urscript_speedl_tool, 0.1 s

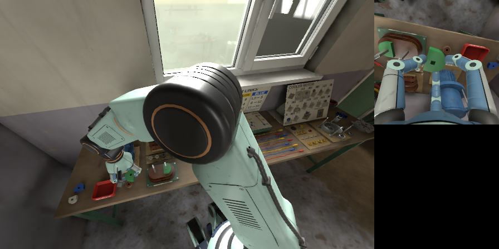R -259 549 230, -1 100 1, -99 -1 11, 37, tips 0 -30 146, 24 13 146, -20 10 145. Base. Head -26 46. Camera 1427, 0 72 70, 100 0 0

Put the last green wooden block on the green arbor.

speedl(in_tool([0.000, 0.000, 0.000, 0.00, 0.00, 0.00]), a=5)
rq_move(215)
set_thumb([0.000, 0.000, 0.000])
set_index([0.000, 0.000, 0.000])
set_middle([0.000, 0.000, 0.000])
set_base([-0.039, -0.116, 0.00])
set_head([0.00, 0.00])
